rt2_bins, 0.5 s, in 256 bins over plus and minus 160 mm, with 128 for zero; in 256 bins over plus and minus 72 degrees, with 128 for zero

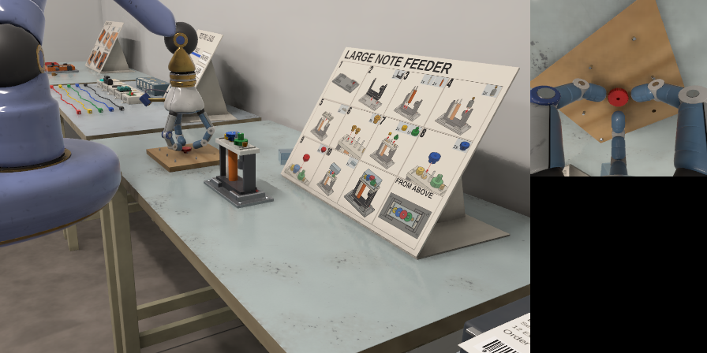R 422 164 24, 0 0 -100, 88 47 0, 34, tips 0 -25 132, 22 13 132, -21 12 132. Base. Camera 10 -937 340, 47 82 -32, 87 -49 1

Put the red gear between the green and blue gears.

0 128 128 126 128 128 128 212 128 133 128 125 126 128 131 126 128 128 128 128
